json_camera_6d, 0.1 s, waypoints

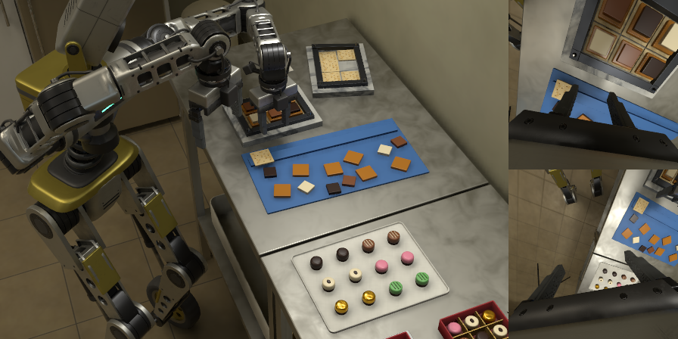R -72 -89 1569, 4 72 69, 59 -58 57, 110. L 51 -114 1942, 4 73 69, 86 -37 34, 54. Base. Camera 1329, -4 -72 -69
{"right": {"position": [-0.072, -0.089, 1.569], "rotation": [-0.806, -0.382, 0.452, 0.590, -0.575, 0.567], "gripper": 0.110}, "left": {"position": [0.051, -0.114, 1.942], "rotation": [-0.503, -0.579, 0.642, 0.864, -0.372, 0.340], "gripper": 0.054}, "base": [0.000, 0.000, 0.000]}

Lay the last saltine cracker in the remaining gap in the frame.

{"right": {"position": [-0.072, -0.090, 1.569], "rotation": [-0.806, -0.382, 0.452, 0.590, -0.575, 0.566], "gripper": 0.110}, "left": {"position": [0.023, -0.071, 1.908], "rotation": [-0.378, -0.626, 0.683, 0.925, -0.288, 0.248], "gripper": 0.054}, "base": [0.000, 0.000, 0.000]}
